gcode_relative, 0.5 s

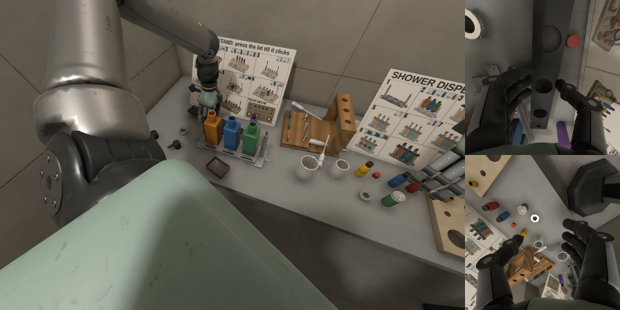R 550 -122 249, -1 0 -100, -98 21 1, 66, tips 0 -43 145, 23 41 147, 0 41 147, -23 41 147. L 458 536 39, -2 0 -100, 97 23 -2, 38, tips 0 31 144, 23 -25 146, 0 -25 146, -23 -25 146. Base. Head 45 55. Camera 106 53 600, 40 41 -82, 71 -70 0

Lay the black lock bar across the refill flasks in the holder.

T1 G91 G1 X0.0 Y0.0 Z0.0 A0.0 B0.0 C0.0 S66.5
T2 G91 G1 X-0.1 Y-1.7 Z92.8 A0.0 B0.0 C0.0 S23.3
